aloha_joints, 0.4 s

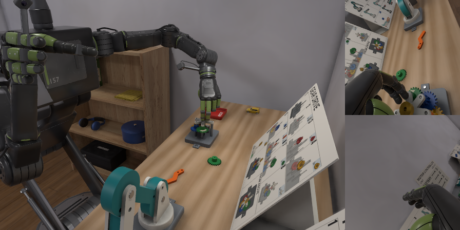R joints 41 10 -6 132 -17 -79 92, 538 -247 428, 95 32 -2, 32 -92 23, 96, tips 15 -12 123, 21 106 124, 4 106 125, -13 107 122, -28 104 102. L joints 96 64 -105 93 113 -48 -37, 507 283 101, 1 1 -100, -56 83 0, 36, tips 14 -22 125, 23 -72 125, 6 -72 126, -10 -40 66, -22 -39 59. Torso joints 378. Base. Camera 878 -458 491, -52 74 -43, 82 57 -1
[1.680, 1.120, -1.840, 1.632, 1.968, -0.839, -0.637, 0.37, 0.014, -0.022, 0.125, 0.023, -0.072, 0.125, 0.006, -0.072, 0.126, -0.010, -0.040, 0.066, -0.022, -0.039, 0.059, 0.713, 0.175, -0.103, 2.303, -0.292, -1.380, 1.600, 1.00, 0.015, -0.012, 0.123, 0.021, 0.106, 0.124, 0.004, 0.106, 0.125, -0.013, 0.107, 0.122, -0.028, 0.104, 0.102, 0.378, 0.000, 0.000, 0.000]

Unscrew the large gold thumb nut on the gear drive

[1.530, 0.899, -1.641, 1.221, 2.218, -1.381, -1.511, 0.37, 0.015, -0.021, 0.125, 0.024, -0.072, 0.125, 0.006, -0.073, 0.125, -0.010, -0.040, 0.066, -0.022, -0.039, 0.060, 0.702, 0.177, -0.103, 2.307, -0.294, -1.371, 1.605, 1.00, 0.015, -0.012, 0.123, 0.021, 0.106, 0.124, 0.004, 0.106, 0.125, -0.013, 0.107, 0.122, -0.028, 0.104, 0.102, 0.381, 0.000, 0.000, 0.000]
